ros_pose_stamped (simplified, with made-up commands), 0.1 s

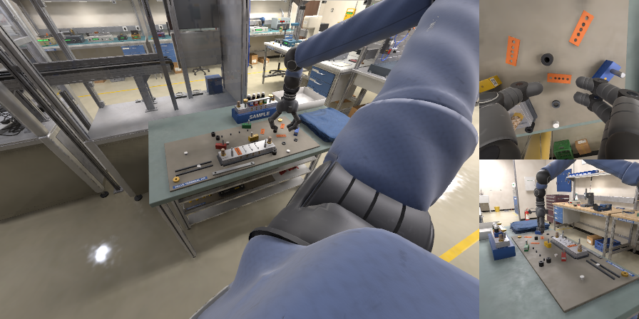R 454 -820 61, 0 0 -100, -70 -72 0, 54, tips 0 -39 163, 15 37 165, -15 38 165. Base. Head -48 44. Camera 108 -70 586, 48 -53 -70, -74 -67 0
pose: {position: {x: 0.4539, y: -0.8197, z: 0.0612}, orientation: {x: 0.927, y: -0.376, z: -0.001, w: 0.000}}
gripper: {position: 0.0543}
thumb: {thumb_x: 0.0000, thumb_y: -0.0392, thumb_z: 0.1631}
index: {index_x: 0.0152, index_y: 0.0375, index_z: 0.1648}
middle: {middle_x: -0.0152, middle_y: 0.0376, middle_z: 0.1649}
base: {forward: 0.0000, left: 0.0000, turn_left: 0.000}
head: {pan: -0.839, tilt: 0.766}

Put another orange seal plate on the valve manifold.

pose: {position: {x: 0.4541, y: -0.8200, z: 0.0575}, orientation: {x: 0.926, y: -0.376, z: -0.001, w: 0.000}}
gripper: {position: 0.0542}
thumb: {thumb_x: 0.0000, thumb_y: -0.0389, thumb_z: 0.1628}
index: {index_x: 0.0152, index_y: 0.0377, index_z: 0.1651}
middle: {middle_x: -0.0152, middle_y: 0.0380, middle_z: 0.1644}
base: {forward: 0.0000, left: 0.0000, turn_left: 0.001}
head: {pan: -0.838, tilt: 0.766}
